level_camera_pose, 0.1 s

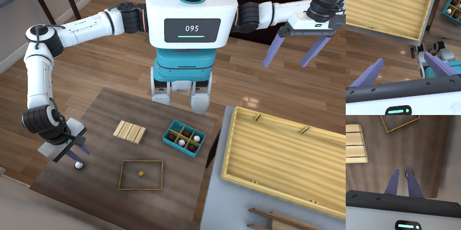R -321 652 241, 1 100 0, -49 0 -87, 25. L 413 426 512, 0 100 0, -100 0 -4, 128. Base. Camera 735, 2 84 55, 100 -2 0
R420663310501600500451500413025 L603607378500600500400500496128 B500500500

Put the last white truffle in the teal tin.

R413666308500600500451500413025
